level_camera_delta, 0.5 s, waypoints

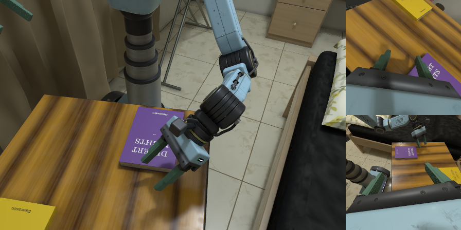R -360 292 571, 79 57 -21, -8 -24 -97, 110. L -33 512 315, -67 66 -32, -44 0 90, 66. Camera 1328, 1 72 69, 100 -2 0

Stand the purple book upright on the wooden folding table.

R500500500 L483525494500500500500
